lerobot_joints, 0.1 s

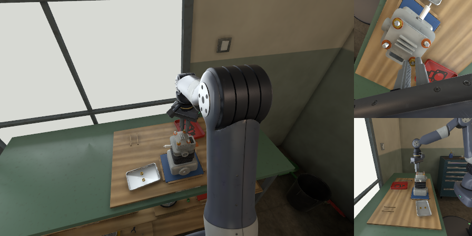R joints 3 32 78 0 71 36, 528 -28 238, -1 0 -100, 63 78 -1, 12. Torso joints 543. Base. Camera 23 133 757, 73 -18 -65, -24 -97 0
{"j1.pos": 3.4, "j2.pos": 31.5, "j3.pos": 78.4, "j4.pos": -0.2, "j5.pos": 70.6, "j6.pos": 35.6, "grip.pos": 11, "t1.pos": 543.3, "forward.pos": 0.0, "left.pos": 0.0, "turn_left.pos": 0.0}

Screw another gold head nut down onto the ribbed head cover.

{"j1.pos": 3.5, "j2.pos": 31.6, "j3.pos": 78.5, "j4.pos": 0.1, "j5.pos": 70.6, "j6.pos": 63.9, "grip.pos": 0, "t1.pos": 543.3, "forward.pos": 0.0, "left.pos": 0.0, "turn_left.pos": 0.0}
